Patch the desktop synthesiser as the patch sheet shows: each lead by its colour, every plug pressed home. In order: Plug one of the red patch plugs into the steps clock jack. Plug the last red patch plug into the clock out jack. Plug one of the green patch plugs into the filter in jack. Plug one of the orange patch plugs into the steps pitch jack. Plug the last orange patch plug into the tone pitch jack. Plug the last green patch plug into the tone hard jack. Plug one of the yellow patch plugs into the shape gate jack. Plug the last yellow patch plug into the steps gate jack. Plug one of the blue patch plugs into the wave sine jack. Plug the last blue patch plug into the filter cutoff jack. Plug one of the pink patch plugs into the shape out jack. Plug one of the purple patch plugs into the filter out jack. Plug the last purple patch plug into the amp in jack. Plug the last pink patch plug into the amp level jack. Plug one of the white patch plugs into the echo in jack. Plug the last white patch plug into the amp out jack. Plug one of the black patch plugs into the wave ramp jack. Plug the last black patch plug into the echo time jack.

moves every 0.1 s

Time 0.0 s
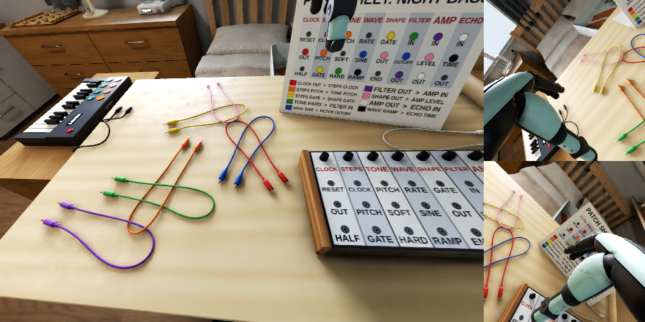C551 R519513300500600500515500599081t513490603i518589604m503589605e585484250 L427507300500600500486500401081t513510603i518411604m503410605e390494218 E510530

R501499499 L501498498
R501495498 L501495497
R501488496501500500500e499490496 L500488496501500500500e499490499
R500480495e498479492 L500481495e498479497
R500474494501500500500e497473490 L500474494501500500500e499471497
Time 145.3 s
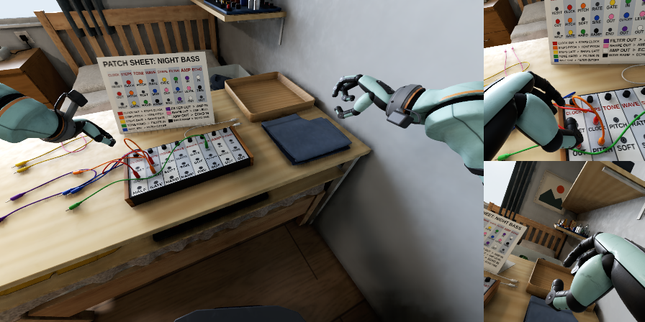C547 R555556347445573541489445583013t514522591i514557591m505537562e627571263 L411583339541589520566487426013t515478590i514443592m506463562e373532247 E497538

L433525484495529548500e499487486
L437521480492527543500e498492485
L443516478490523538500e498495487
L451513479489520532500e499496490
L460510481489516525500e499497491
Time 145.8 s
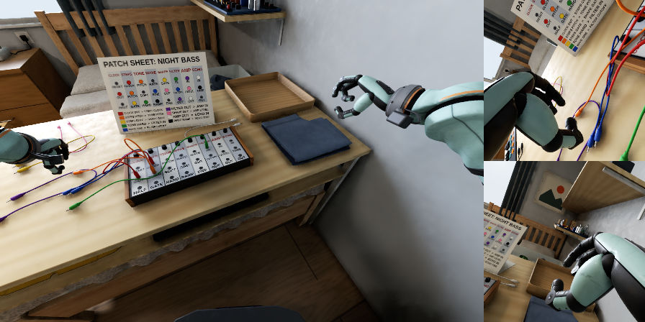C547 R555556347445573541489445583013t514522591i514557591m505537562e628571264 L378594327475597499525505403013t515478590i514443592m506463562e373527239 E497538

L470507484491512519500e499499493
L481504488494508513500e500499497
L490501493496504507500
L497499497
hold
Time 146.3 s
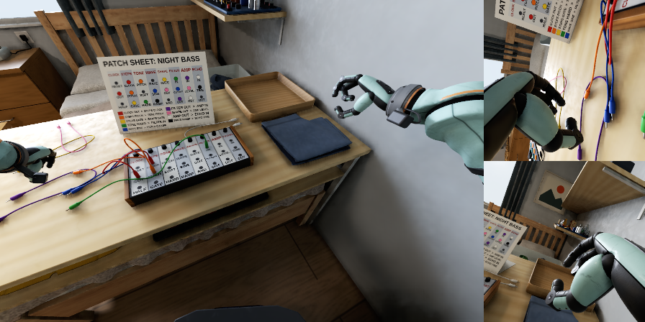C547 R555555347445573541489445583013t514522591i514557591m505537562e627571264 L370596323459591494515500401013t515478590i514443592m506463562e372527236 E497538

hold
hold
L496505506
L490514514
L485522522
L481527529501501500500
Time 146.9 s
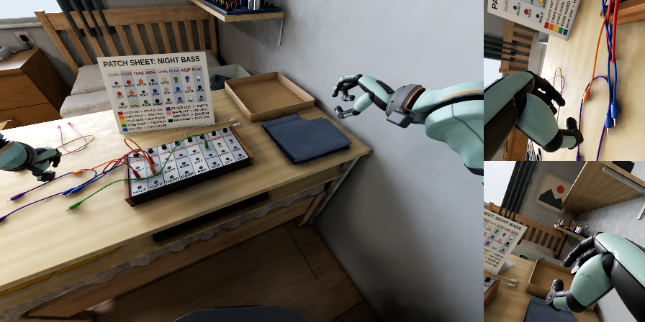C547 R555555347445573541489445583013t514522591i514557591m505537562e627571264 L366602329460591493515499401013t515478590i514443592m506463562e373528243 E497538

L480529531
L480529530
L482525526
L486520521
L490515516
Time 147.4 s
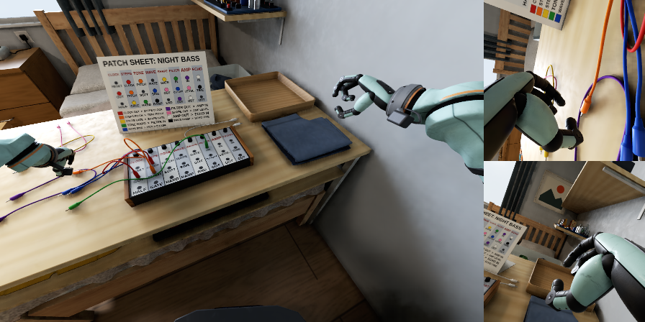C547 R555555347445573541489445583013t514522591i514557591m505537562e628571263 L355618344460591494514499401013t515478590i514443592m506463562e378537261 E497538

L493510511
L496504505
hold
hold
hold
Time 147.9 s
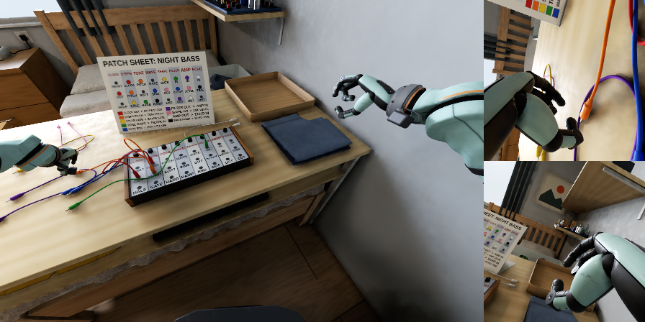C547 R555555347445573541489445583013t514522591i514557591m505537562e628571263 L353621347460591494514500401013t515478590i514443592m506463562e380541264 E497538

hold
L501501500500501499500
L502503500500502498500
L502505499
L502508499500501499500
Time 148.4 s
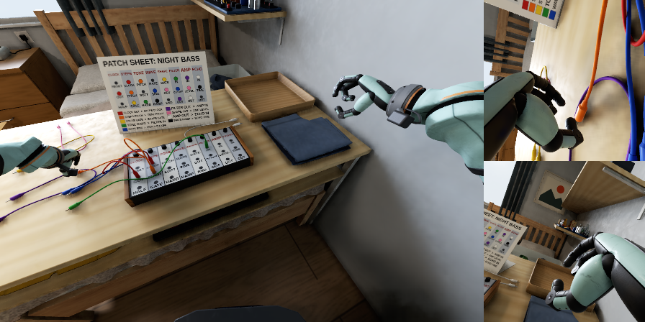C547 R555555347445573541489445583013t514522591i514557591m505537562e628571263 L353624347461592495512500401013t515478590i514443592m506463562e380542265 E497538

L502510499
L501509499
L501507499
L501505499
L500503499
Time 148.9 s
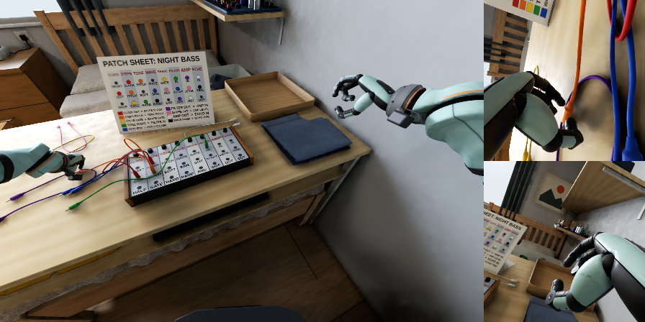C547 R555555347445573541489445583013t514522591i514557591m505537562e628571263 L354629348462592495512500401013t515478590i514443592m506463562e381545266 E497538

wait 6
L502498499
hold
hold
hold
Lt500495500i501505500
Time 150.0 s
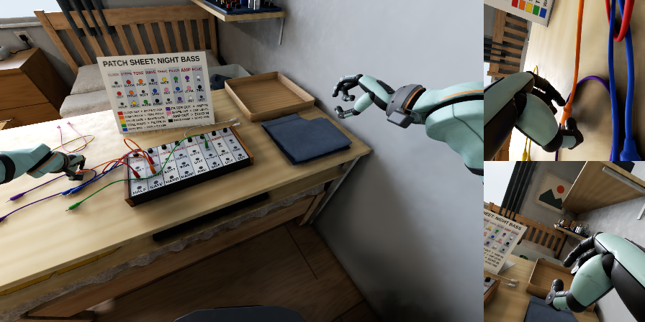C547 R555555347445573541489445583013t514522591i514557591m505537562e628571263 L354629348462592495512500401013t515478590i514443592m506463562e381545266 E497538

hold
Li501505500
Li500505500
Li500505500
Lt500499500i500505500
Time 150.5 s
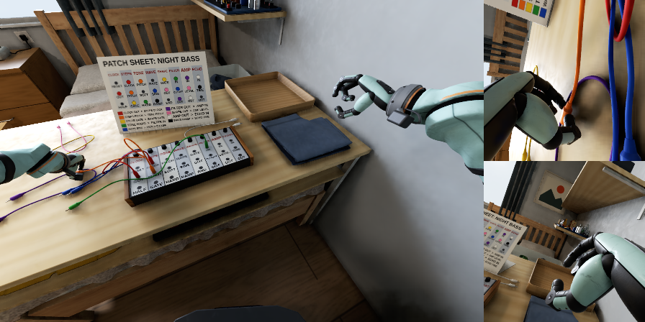C547 R555555347445573541489445583013t514522591i514557591m505537562e628571263 L354629348462592495512500401004t515473590i515450592m506463562e381545266 E497538

Li500501500
Lt500495497i501506496
Lt502488493i503512492m500500497
Lt502483490i504517488
hold
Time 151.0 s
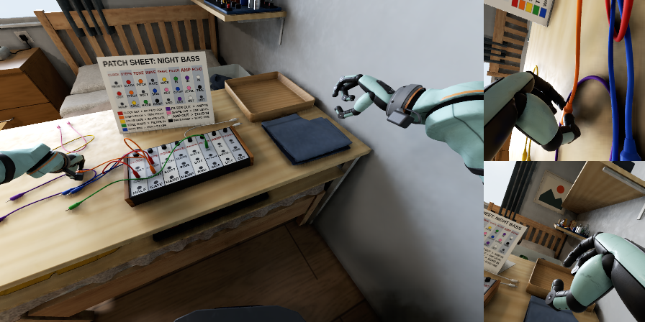C547 R555555347445573541489445583013t514522591i514557591m505537562e628571263 L354629348462592495512500401002t515472590i515452591m506463560e381545266 E497538

Li504517490m500500497
Lt501487493i503513493
Lt500491496i502509496m500500497
L500499498
Li502509495m500500498
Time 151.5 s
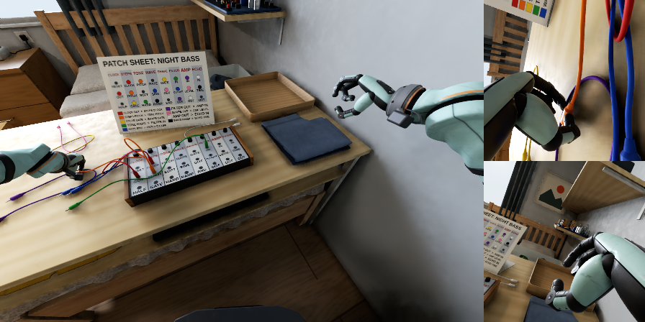C547 R555555347445573541489445583013t514522591i514557591m505537562e627571263 L354629348462592495512500401002t515472590i517453592m506463556e381545266 E497538

Lm500500498
hold
Lt501491496i500510494m500500498
L501493499
L502485499
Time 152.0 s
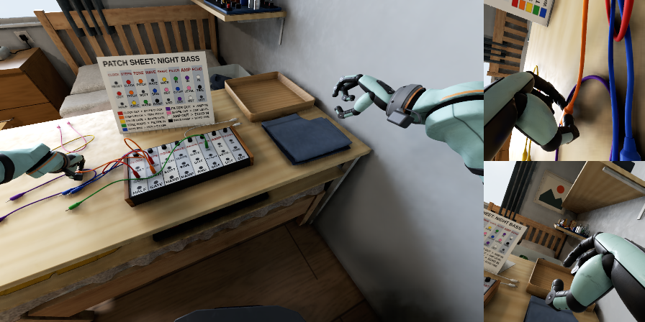C547 R555555347445573541489445583013t514522591i514557591m505537562e628571263 L354628348462592495512500401002t514472590i515453592m506463553e381545266 E497538

L503474499501498498500
L504463500501493495500
L504458500502486492500
L505457500503480488500t502488494i502512492m500499500
L506457501504477486500t502486493i503514491
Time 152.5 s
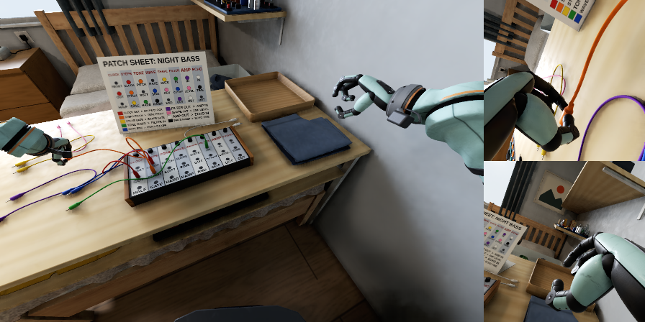C547 R555555347445573541489445583013t514522591i514557591m505537562e628571263 L356609348475596492531501405002t514472590i516453592m506463553e379535262 E497538

L507458503505476487500t503485492i503515490
L511460506507476488500t503483490i502517488
L517463509508476488500t504481489i504518486
L523470513509476489500t503482489i504518487e510489510
L528479517510476490500t503487493i503513491m500500499e513492516
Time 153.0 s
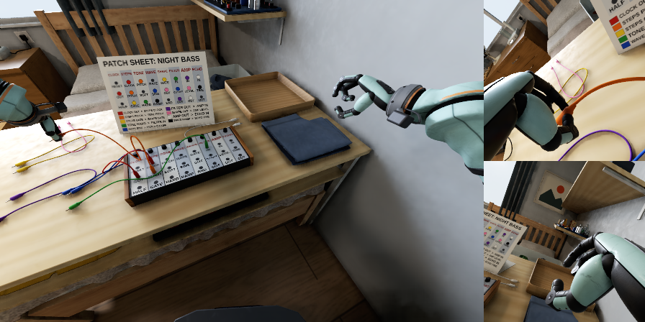C547 R555555347445573541489445583013t514522591i514557591m505537562e628571263 L365590353501600501571500429001t514471590i516453592m506462553e382528263 E497538

L531486520511476491500e515496520
L532493522512476492500t503485492i503515490e517499522
L533498521513477493500t503483490i504516488
L535501520514477494500t503482489i504518487
L536503517514476496500t503481489i504518486
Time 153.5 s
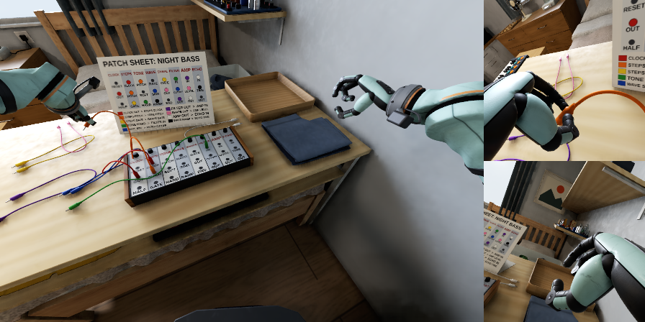C547 R555556347445573541489445583013t514522591i514557591m505537562e627571263 L383587366509596528595501469001t514471590i516453592m506462552e390527274 E497538

L538503514514476497500
L540501509515476498500
L542501503515476500500
L542500495515476501500
L541499486515476502500
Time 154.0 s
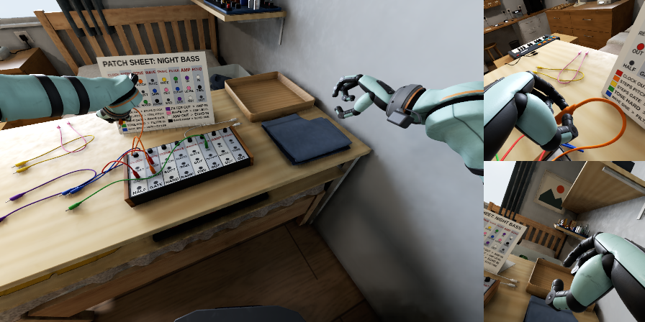C547 R555556347445573541489445583013t514522591i514557591m505537562e627571263 L404588371491583554599501515001t513471590i516453592m506462552e404528286 E497538

L539499480514476503500
L537501476513476505500
L536505475513476506500e547501519
L534510477512475507500e553507518
L530519482511475509500
